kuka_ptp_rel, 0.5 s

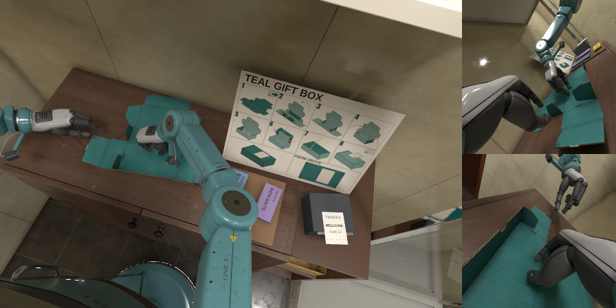R joints 69 -2 -80 43 94 -53 -56, 520 74 17, 0 -1 -100, 2 100 -1, 13, tips 15 27 124, 15 66 126, 7 43 74. L joints 37 63 -55 91 -32 31 86, 494 248 86, 30 -45 -84, -46 70 -54, 8, tips 17 -31 124, 15 -66 126, 6 -43 74. Torso joints 323. Base. Camera 211 -199 797, 43 5 -90, 28 -96 8

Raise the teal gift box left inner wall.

R: PTP_REL {A1 3.47, A2 4.91, A3 -0.10, A4 11.69, A5 -2.29, A6 -2.35, A7 9.19}
R: GRIP(34.6)
R: SET_thumb({thumb_x 0.2, thumb_y -9.9, thumb_z 0.0})
R: SET_index({index_x -0.1, index_y 11.5, index_z -2.7})
L: PTP_REL {A1 6.49, A2 2.31, A3 -5.40, A4 5.15, A5 -5.72, A6 -3.06, A7 7.89}
L: GRIP(11.7)
L: SET_thumb({thumb_x -0.9, thumb_y 1.3, thumb_z 0.5})
